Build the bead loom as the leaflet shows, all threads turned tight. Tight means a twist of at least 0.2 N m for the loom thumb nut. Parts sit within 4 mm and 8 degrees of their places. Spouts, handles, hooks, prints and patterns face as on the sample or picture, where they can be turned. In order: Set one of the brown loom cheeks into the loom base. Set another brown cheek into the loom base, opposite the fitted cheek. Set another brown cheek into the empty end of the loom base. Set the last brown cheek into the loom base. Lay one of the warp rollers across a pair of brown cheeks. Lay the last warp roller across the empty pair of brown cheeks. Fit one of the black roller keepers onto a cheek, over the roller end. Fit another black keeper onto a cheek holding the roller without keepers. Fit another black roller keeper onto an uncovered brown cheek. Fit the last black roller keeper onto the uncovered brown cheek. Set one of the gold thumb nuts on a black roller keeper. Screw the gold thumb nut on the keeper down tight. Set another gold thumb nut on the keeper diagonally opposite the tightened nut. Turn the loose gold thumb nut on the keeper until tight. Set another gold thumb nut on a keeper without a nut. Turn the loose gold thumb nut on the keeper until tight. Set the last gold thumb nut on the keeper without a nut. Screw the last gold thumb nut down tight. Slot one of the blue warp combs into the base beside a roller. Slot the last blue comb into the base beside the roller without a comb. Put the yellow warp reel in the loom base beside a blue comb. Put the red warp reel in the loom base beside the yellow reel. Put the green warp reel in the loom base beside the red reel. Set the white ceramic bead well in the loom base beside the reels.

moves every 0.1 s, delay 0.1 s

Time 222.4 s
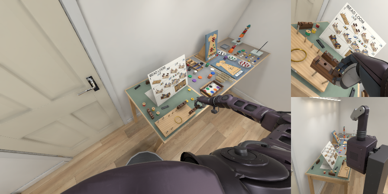C555 R593654336498600499442500581013t512524605i521550606m506549605r491536547l482535543e607570265 E492555

hold
hold
R499499500499499501500
R500500500498499504500
R500500500497499506500
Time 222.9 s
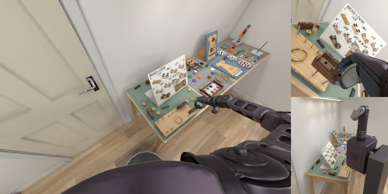C555 R593654336496600498441499581013t514524604i520551605m506549605r491536547l482535543e606571266 E492555

R499502499498499505500
R498503499499499503500
R498504499
R499503500t501518494m499489494
R499504500
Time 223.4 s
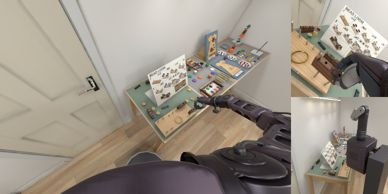C555 R593655336491600496440498580013t514524604i520551605m506549605r491536547l482535543e605574267 E492555

R499504499
R499505499
R499505500
R499505500
R499505500
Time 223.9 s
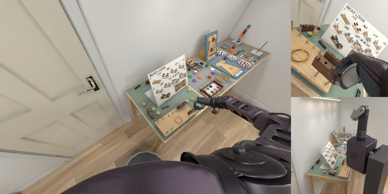C555 R593658336491600496440498580012t514524604i520550605m505549605r491536547l482535543e604576267 E492555

R499505499
R499506499
R498507499
R499499500
hold
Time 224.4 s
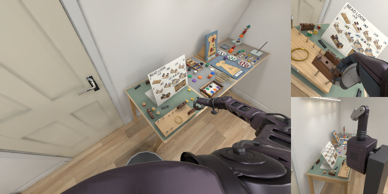C555 R594659336491600496441498580012t514524604i520550605m505548604r491536547l482535543e604577268 E492555

hold
Rt500519494m499491496
R498499499
hold
hold
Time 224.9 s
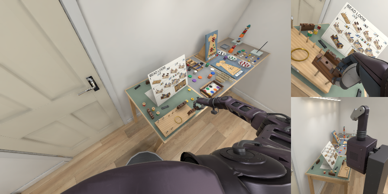C555 R593659336491600496440498580013t513524604i520550605m505548604r491536547l482535543e603577268 E492555

R499497499
R498493499
R499489499
R499487499
R498488499501499499500
R498490499502497498500
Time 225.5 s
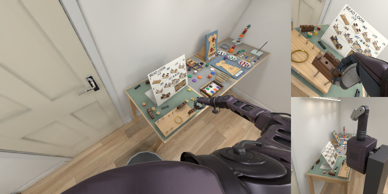C555 R593655336492600496440498580013t513524604i520550605m505548605r491536547l482535543e605573266 E492555

R498495498503495497500
R498498498503495496500
R498500498502496496500t499519494i499493498
R498500499501498498500
hold
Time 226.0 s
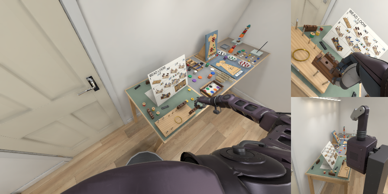C555 R593654335497600500435498576013t513524604i520550605m505549605r491536547l482535543e606572265 E492555

hold
R499500500500501500500
R499501500500502501500
R499502501500503502500
R499503501
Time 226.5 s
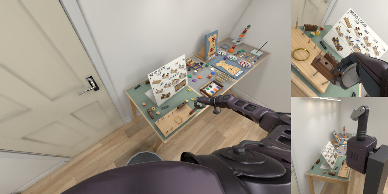C555 R593654335496600500436498577013t512524604i520550605m505549605r491536547l482535543e606573265 E492555

R499504500
R499504500
R499503500
R499503500
R499504499
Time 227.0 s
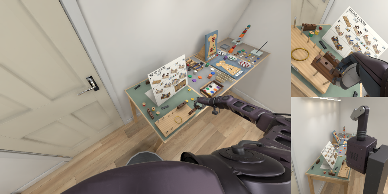C555 R593656336495600500437497578013t512524604i520550605m505549605r491536547l482535543e605574266 E492555

R499505499
R499505500
R499505500
R499506499
R499506499
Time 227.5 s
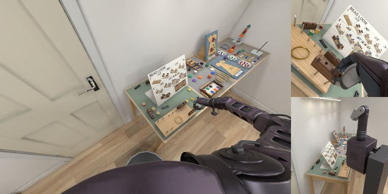C555 R593659336495600500437497578013t512524604i520550605m505549605r491536547l482535543e604577266 E492555

R499506499
R498505500
R499505500
R499505500t502519494m500490495
R499505499
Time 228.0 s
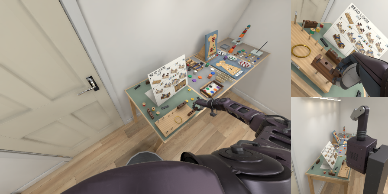C555 R593662335495600500437497578013t512524604i520550605m505549605r491536547l482535543e603579267 E492555

R499505499
R499505500
R498505500
R499506500
R499506500
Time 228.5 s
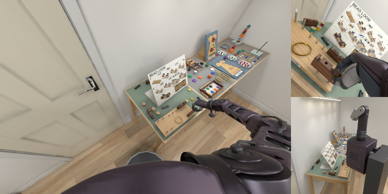C555 R593665335495600500437497578013t513524604i520550605m506549605r491536547l482535543e601582268 E492555

R499505500
R499505499
R499505499
R499505500
R499505500
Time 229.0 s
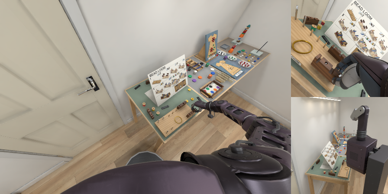C555 R593668335495600500437497578013t513524604i520550605m506549605r491536547l482535543e599585268 E492555

R498505500
R499505499
R499504499
R499503500
R499502500
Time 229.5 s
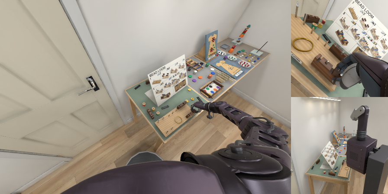C555 R593671335495600500437497578013t513524604i520550605m506549605r491536547l482535543e598587269 E492555

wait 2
Rt500516495i499494498m499492496
R499500499t500507498i499498499m500496498
R499499499t500499500i500501500m500501500
R499498499t500497500i500503500m500503500
R499495500t500496500i500505500m500504500
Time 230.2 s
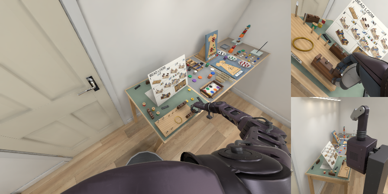C555 R593671335495600500437497578016t513522605i520551605m506550605r491536547l482535543e598587269 E492555

R499490500t500491500i500511500m500512500r500500502l500499503
R499483500t500495500i500509500r500499503
R498476499t500498500m499507500r500499506l501498505
R492474498l500500503e514475495
R485475497500501500500l500500503
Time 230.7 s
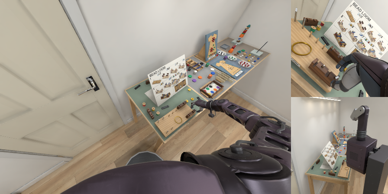C555 R592663335496600500437497578033t513516604i520562605m505562605r491535552l482533547e603579267 E492555

R473481495499502499500r500500502
R462488493
R457494491500502499500l501500501
R456498491500502499500r500500501
R458499492500502499500
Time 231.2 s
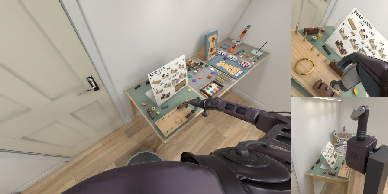C555 R575657332498600500440499580032t513516604i520562605m505562605r491535554l482533549e606570267 E492555

R460499493500502499500r500499501l500499501
R463499493
R464500492500502499500
R465500487501503496500
R466500483502504493500
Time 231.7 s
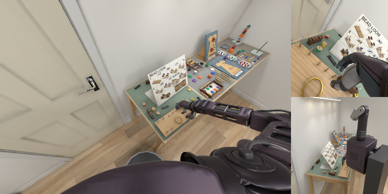C555 R557657328501600500442501581032t513516604i520562605m505562605r491534556l482532550e605574268 E492555

R476500478505505487500
R490500474507505482500
R501499473509505480500
R507499474509504480500
R507500479507503484500
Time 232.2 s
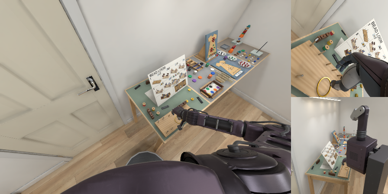C555 R554657316529595510450506586032t513516604i520562605m505562605r491534556l482532550e604581262 E492555

R504500486505502489500
R501501493502501494500
hold
R500500500
hold
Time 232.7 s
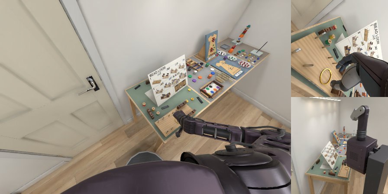C555 R555657312539591513452507588032t513516604i520562605m505562605r491534556l482532550e604583260 E492555

hold
B501501501
B506506502
B514513505
B523521508
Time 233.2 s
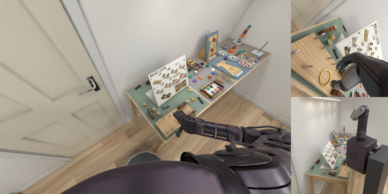C555 R555657313538591514452507588032t513516604i520562605m505562605r491534556l482532550e602583262 E492555

B530528511
B535534514
B540538516
B544542517
B547545517
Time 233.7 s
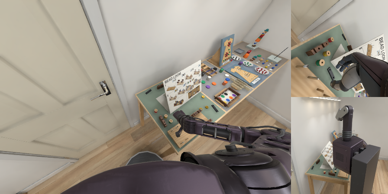C555 R555657312539591514452507588032t513516604i520562605m505562605r491534556l482532550e603583261 E492555

B547546518
B547546519
B546545518
B544542517
B540538515
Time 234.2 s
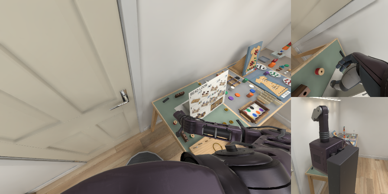C555 R555657312539591513452508588032t513516604i520562605m505562605r491534556l482532550e604583260 E492555

B535533513
B530528511
B523521509
B515514506
B507507503
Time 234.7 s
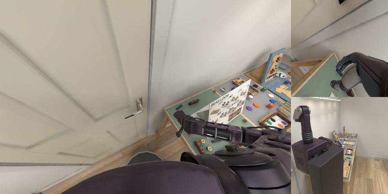C555 R556657312539591513452508588032t513516604i520562605m505562605r491534556l482532550e605583259 E492555

hold
hold
hold
hold
hold
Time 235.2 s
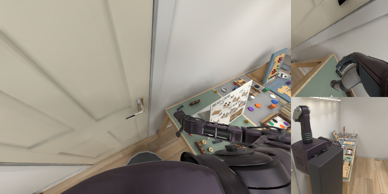C555 R555657312539591513452507588032t513516604i520562605m505562605r491534556l482532550e603583260 E492555

R498500500
hold
hold
hold
hold
R501501504501501498500
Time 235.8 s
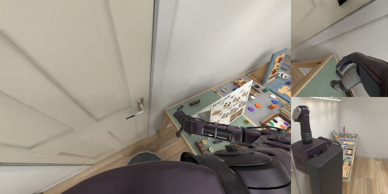C555 R555657312539591513452507588032t513516604i520562605m505562605r491534556l482532550e604583260 E492555

R505503508502501497500
R510505516503502494500
R515507523504503491500
R520510529506504489500
R523511532507504487500
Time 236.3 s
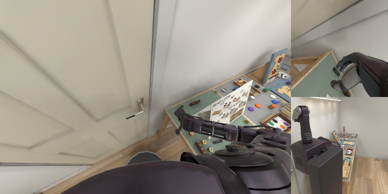C555 R561660319548586516456508589032t513516604i520562605m505562605r491534556l482532550e601587262 E492555

R524511534507504487500
R524511534507504487500
R523511531507503489500
R522509528506502491500
R522507524504502493500
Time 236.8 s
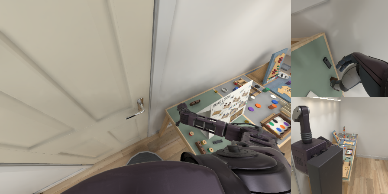C555 R574665336565573522463505593032t513516604i520562605m505562605r491534556l482532550e594594266 E492555

R522506521503502495500
R522505518502501497500
R522504518501500498500
R522504518501500498500
R521505517501501498500e494500510
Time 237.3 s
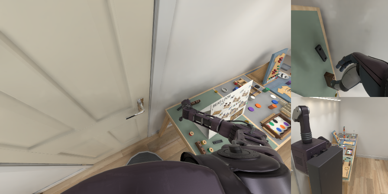C555 R586668346571567523465505594032t513516604i520562605m505562605r491534556l482532550e591596270 E492555

R521504517502501498500
R521504517502501497500
R519504516
R517503514501500498500
R512502510
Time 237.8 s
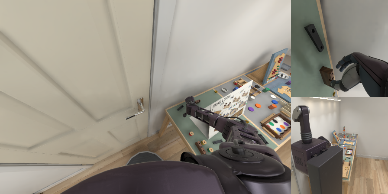C555 R596670355573564523467504594032t513516604i520562605m505562605r491534556l482532550e587597274 E492555

R507501506
R503500503
hold
hold
hold
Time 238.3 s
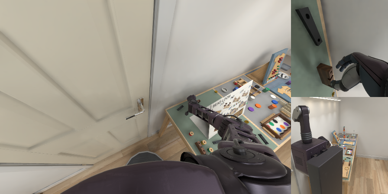C555 R599671357574563524467503594032t513516604i520562605m505562605r491534556l482532550e586597275 E492555

hold
R499499499
R499499498
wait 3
R499501500
R499504499500501499500
R499509499
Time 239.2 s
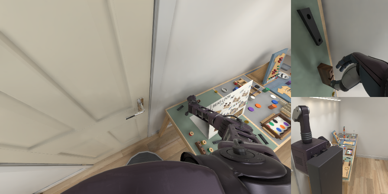C555 R599672357574563523467504594032t513516604i520562605m505562605r491534556l482532550e585598275 E492555

R499512499
R499512499
R499510499
R498507499
R499503500501500500500
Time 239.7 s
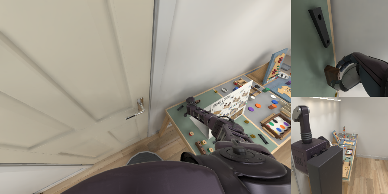C555 R599677357575562523468504595032t513516604i520562605m505562605r491534556l482532550e581602276 E492555

R499501500
hold
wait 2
Rt499505500i500495500m500496501
hold
Rt500505500i500495500m500496500
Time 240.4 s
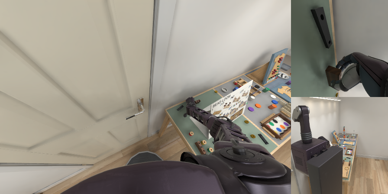C555 R599678357574562524468503595028t513519604i520559605m505560605r491534556l482532550e580602277 E492555

Rt500504500i500495500m500494500
Rt500504500i500495500m500494500
Rt500504500i500495500m500495500
Rt500504500i500494500m500494500
Rt500499500i499496500m500499500
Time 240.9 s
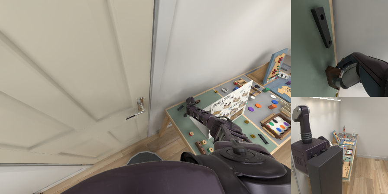C555 R599678357574562524468503595016t513524605i521552606m505553606r491534556l482532550e580602277 E492555

Rt501507498i499497499m500497498r500500499l501500499
Rt502515496i499495498m500495497r500500498l501500498
Rt502520493i499493497m500492496r500500497
Rl501500498
Rt501518494i498491497m499491497r500500498l501500498
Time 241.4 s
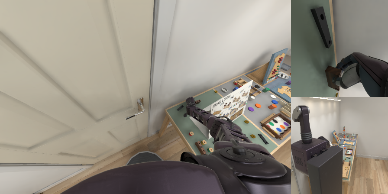C555 R599678357574562524468503595013t513526604i520551606m505551605r491534553l482532548e580602277 E492555

Rm499491496r500500498
Rr500500498l500500498
hold
Rr500500498l500500498
hold
R499497499r500501498l500501498
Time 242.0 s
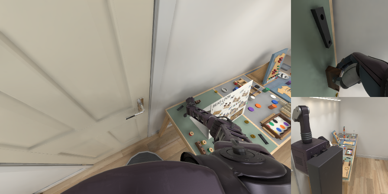C555 R599678357574562524468503595013t513526604i520551606m505551605r492533550l482533545e580602277 E492555

R499494499
R498489498
R495485496
R489483491r500501499l500501499
R481484485
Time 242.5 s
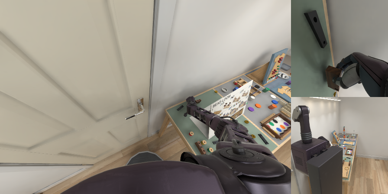C555 R597673355574562524468503595013t513526604i520551606m505551605r492534548l482534543e585599274 E492555

R473486479
R468488475e512495490
R466489473r500501499l500501500
R465489471
R466487470499500501500
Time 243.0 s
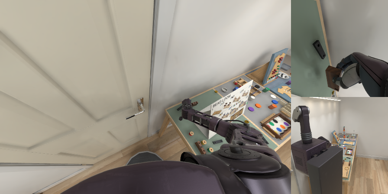C555 R582666343574563524467503595013t513526604i520551606m505551605r492536547l481535543e591597268 E492555

R468485467499499501500
R470482465499498502500
R471481462499498503500
R471479461499498503500
R472479461499498503500e506500483
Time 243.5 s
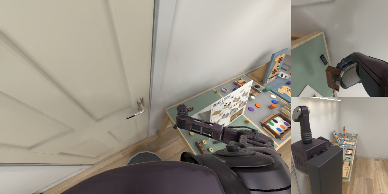C555 R567657325571566525464503593013t513526604i520551606m505551605r492536547l481535543e595595262 E492555

R473481464499497503500e501509471
R476483468499497502500e495519458
R483487475499498501500e491519460
R490491483e492514471
R495496493500500500500e496507485
